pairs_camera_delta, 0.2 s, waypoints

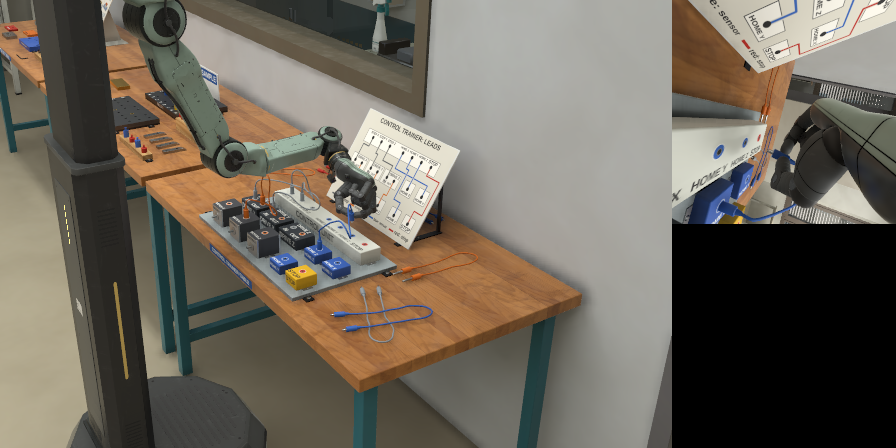R 43 -21 2226, -24 81 -53, 96 13 -24, 0, tips 23 41 129, 25 66 131, 8 54 76, -13 52 67. Base. Camera 1078, 1 -90 -44

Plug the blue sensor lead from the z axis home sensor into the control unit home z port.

position x=+0 y=+1 z=+0 rotation rx=-0.7 ry=-0.1 rz=+0.2 thumb thumb_x=+1 thumb_y=+8 thumb_z=-4 index index_x=+1 index_y=-8 index_z=-5 middle middle_x=+0 middle_y=+0 middle_z=+0 ring ring_x=+0 ring_y=+0 ring_z=+0 | base forward=+0 left=+0 turn_left=+0.0
